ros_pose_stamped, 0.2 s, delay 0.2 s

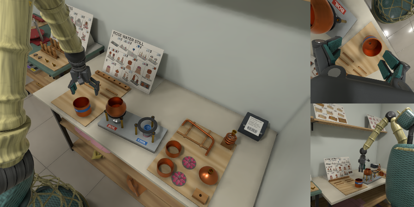R 556 -56 192, 0 0 -100, -45 89 0, 106. Base. Camera 30 -694 913, 63 28 -72, 46 -89 5
pose: {position: {x: 0.5560, y: -0.0559, z: 0.1918}, orientation: {x: -0.229, y: 0.973, z: -0.001, w: 0.001}}
gripper: {position: 0.1056}
base: {forward: 0.0000, left: 0.0000, turn_left: 0.000}

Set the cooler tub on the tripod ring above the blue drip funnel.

pose: {position: {x: 0.5471, y: -0.0057, z: 0.1510}, orientation: {x: -0.214, y: 0.977, z: 0.004, w: 0.001}}
